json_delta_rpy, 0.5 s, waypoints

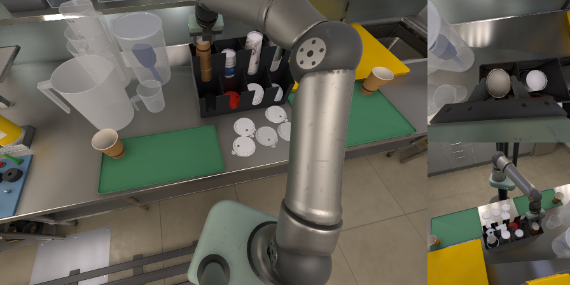R 618 447 266, 40 29 -87, 54 -84 -4, 53. Base. Head 20 60. Camera -5 173 672, 47 17 -87, 35 -94 0

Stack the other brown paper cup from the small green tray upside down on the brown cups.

{"arm": {"position": {"x": 0.1, "y": 0.0, "z": 0.3}, "grip": 0.88}, "base": {"forward": 0.1, "left": 0.0, "turn_left": 0.0}}
